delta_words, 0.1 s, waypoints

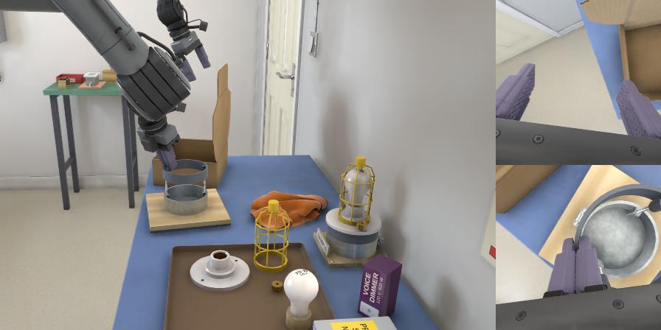R -195 422 1125, 21 92 33, 84 1 -54, 5. L -160 241 1553, 42 90 13, -39 31 -87, 94. Base. Camera 549, 1 35 94, 100 -3 0

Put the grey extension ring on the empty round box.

R left 1 down 1 near 1 tipaway 0 close 5 L right 0 B500500500
